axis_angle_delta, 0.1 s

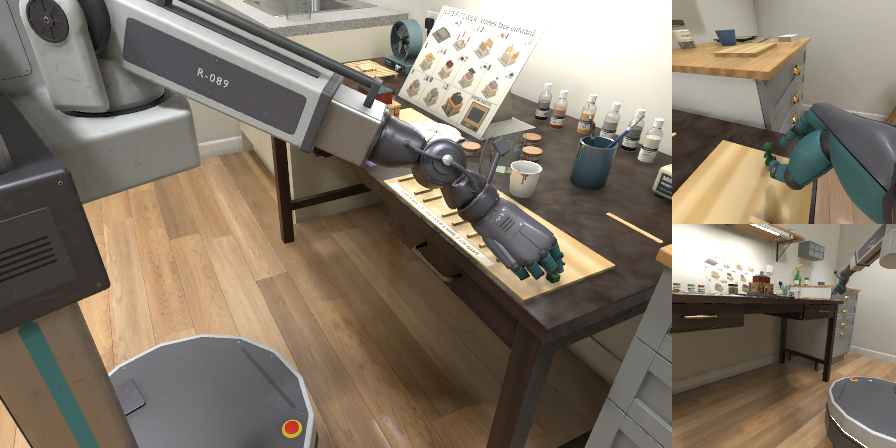R 470 -525 815, 62 -17 -77, -26 -97 0, 11, tips 15 26 122, 15 68 123, 6 36 87, -9 31 78, -18 32 70. Base. Camera -150 -777 1267, 53 65 -54, 77 -64 -2

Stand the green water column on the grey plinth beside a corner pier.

position: 0.4 -0.1 -1.0; gripper: 1.0; thumb: 0.0 0.1 -0.1; index: 0.0 0.0 0.0; middle: 0.0 0.0 0.0; ring: 0.0 0.0 0.0; little: 0.0 0.0 0.0
base: 0.0 0.0 0.0
